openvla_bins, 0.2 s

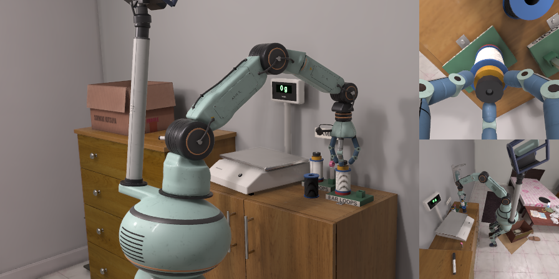R 487 78 1897, 4 98 19, 42 -19 89, 40, tips 0 -28 146, 24 14 147, -25 15 147. Base. Camera 1405, -4 -98 -19

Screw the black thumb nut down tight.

128 128 128 125 37 112 74 128 128 128 128 128 128 128 128 128 128 128 128
